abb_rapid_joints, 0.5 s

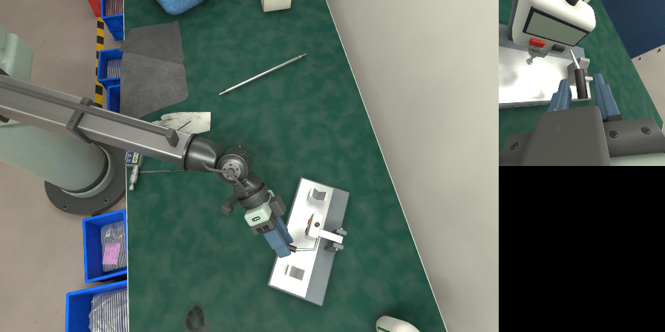R joints -63 88 200 218 -48 -45 5, 633 901 102, 78 37 -50, 62 -34 71, 34. Camera 685 824 781, -35 4 -93, 17 99 -2
MoveAbsJ [-63.3,87.6,200.2,218.3,-48.4,-45.3,4.8], vmax, fine, tool0;
g_MoveTo 34.0;

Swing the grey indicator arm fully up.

MoveAbsJ [-63.3,87.5,200.7,218.7,-48.4,-45.2,4.8], vmax, fine, tool0;
g_MoveTo 0.0;
